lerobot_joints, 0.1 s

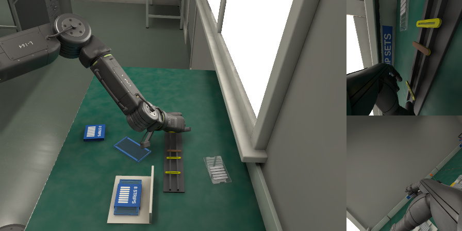R joints 46 42 -32 120 82 -37 74, 486 -30 322, -15 98 -10, 98 16 8, 81, tips 13 -10 103, 18 89 104, 3 90 105, -11 90 102, -24 88 86. L joints 64 110 -103 95 31 -62 61, 179 751 23, -56 40 -73, -58 -82 0, 30, tips 12 -10 91, 13 -69 91, 5 -36 62, -8 -34 55, -18 -33 50. Torso joints 649. Base. Camera 740 303 630, -63 49 -61, 58 81 5
{"right_j1.pos": 45.6, "right_j2.pos": 42.5, "right_j3.pos": -31.6, "right_j4.pos": 120.5, "right_j5.pos": 82.2, "right_j6.pos": -37.3, "right_j7.pos": 74.0, "right_grip.pos": 100, "right_thumb_x.pos": 12.5, "right_thumb_y.pos": -10.3, "right_thumb_z.pos": 103.3, "right_index_x.pos": 17.8, "right_index_y.pos": 89.0, "right_index_z.pos": 104.3, "right_middle_x.pos": 3.3, "right_middle_y.pos": 89.6, "right_middle_z.pos": 105.3, "right_ring_x.pos": -10.6, "right_ring_y.pos": 89.9, "right_ring_z.pos": 102.2, "right_little_x.pos": -23.6, "right_little_y.pos": 87.9, "right_little_z.pos": 85.8, "left_j1.pos": 64.0, "left_j2.pos": 109.6, "left_j3.pos": -102.6, "left_j4.pos": 95.5, "left_j5.pos": 31.2, "left_j6.pos": -61.8, "left_j7.pos": 60.7, "left_grip.pos": 37, "left_thumb_x.pos": 12.5, "left_thumb_y.pos": -9.8, "left_thumb_z.pos": 90.9, "left_index_x.pos": 13.2, "left_index_y.pos": -69.0, "left_index_z.pos": 91.4, "left_middle_x.pos": 5.2, "left_middle_y.pos": -36.2, "left_middle_z.pos": 62.4, "left_ring_x.pos": -8.1, "left_ring_y.pos": -34.1, "left_ring_z.pos": 55.4, "left_little_x.pos": -17.5, "left_little_y.pos": -33.0, "left_little_z.pos": 50.1, "t1.pos": 649.1, "forward.pos": 0.0, "left.pos": 0.0, "turn_left.pos": 0.0}

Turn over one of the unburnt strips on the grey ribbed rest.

{"right_j1.pos": 45.6, "right_j2.pos": 42.5, "right_j3.pos": -31.6, "right_j4.pos": 120.5, "right_j5.pos": 82.2, "right_j6.pos": -37.3, "right_j7.pos": 74.1, "right_grip.pos": 100, "right_thumb_x.pos": 12.5, "right_thumb_y.pos": -10.3, "right_thumb_z.pos": 103.3, "right_index_x.pos": 17.8, "right_index_y.pos": 89.0, "right_index_z.pos": 104.3, "right_middle_x.pos": 3.3, "right_middle_y.pos": 89.6, "right_middle_z.pos": 105.3, "right_ring_x.pos": -10.6, "right_ring_y.pos": 89.9, "right_ring_z.pos": 102.2, "right_little_x.pos": -23.6, "right_little_y.pos": 87.8, "right_little_z.pos": 85.8, "left_j1.pos": 62.3, "left_j2.pos": 105.9, "left_j3.pos": -103.9, "left_j4.pos": 94.5, "left_j5.pos": 27.8, "left_j6.pos": -66.7, "left_j7.pos": 62.5, "left_grip.pos": 38, "left_thumb_x.pos": 12.8, "left_thumb_y.pos": -10.3, "left_thumb_z.pos": 90.8, "left_index_x.pos": 13.2, "left_index_y.pos": -68.4, "left_index_z.pos": 91.4, "left_middle_x.pos": 5.2, "left_middle_y.pos": -36.2, "left_middle_z.pos": 62.5, "left_ring_x.pos": -8.1, "left_ring_y.pos": -34.1, "left_ring_z.pos": 55.3, "left_little_x.pos": -17.3, "left_little_y.pos": -32.9, "left_little_z.pos": 50.2, "t1.pos": 649.1, "forward.pos": -0.1, "left.pos": 0.1, "turn_left.pos": 0.0}
